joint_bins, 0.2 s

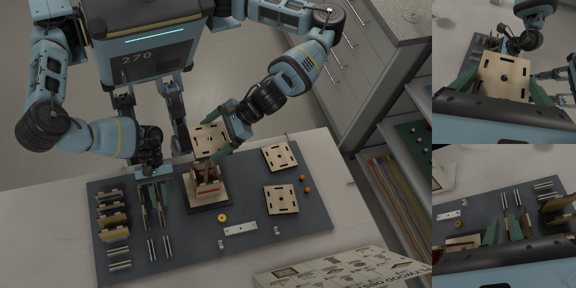R joints 118 19 -132 117 33 -74 -51, 496 -115 134, 68 -8 -73, -12 -99 0, 22. L joints 123 44 -100 108 -53 50 -46, 453 56 336, -9 -70 -71, -99 12 0, 103. Torso joints 448. Base. Camera 984 -207 1250, -47 25 -84, 38 92 7

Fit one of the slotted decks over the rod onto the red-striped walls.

128 128 128 128 128 128 128 52 123 128 126 128 124 124 126 217 128 128 128 128
